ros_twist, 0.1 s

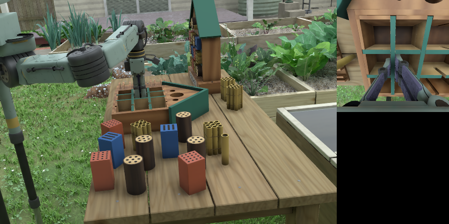R 617 98 71, 0 0 -100, 0 -100 0, 8. Base. Camera 638 -1190 505, 6 93 -37, 99 -9 -7

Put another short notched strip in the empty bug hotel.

twist: {linear: {x: 0.000, y: 0.000, z: 0.000}, angular: {x: -0.03, y: 0.01, z: 0.00}}
gripper: {position: 0.024}
cmd_vel: {linear: {x: 0.000, y: 0.000}, angular: {z: 0.00}}
